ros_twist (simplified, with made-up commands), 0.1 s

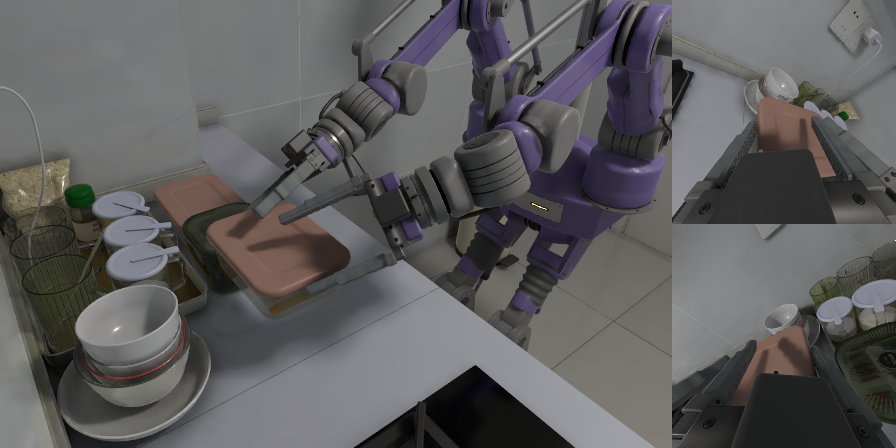R 797 75 180, 92 18 -35, -8 -79 -61, 80. L 793 191 186, 79 -43 -43, -9 -77 63, 80. Camera 1054 594 546, -50 -66 -55, -81 59 3

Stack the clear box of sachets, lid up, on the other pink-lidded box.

right_twist: {linear: {x: -0.021, y: -0.243, z: 0.008}, angular: {x: 0.00, y: 0.00, z: 0.00}}
right_gripper: {position: 0.080}
left_twist: {linear: {x: -0.019, y: -0.237, z: 0.006}, angular: {x: -0.01, y: 0.01, z: -0.03}}
left_gripper: {position: 0.080}
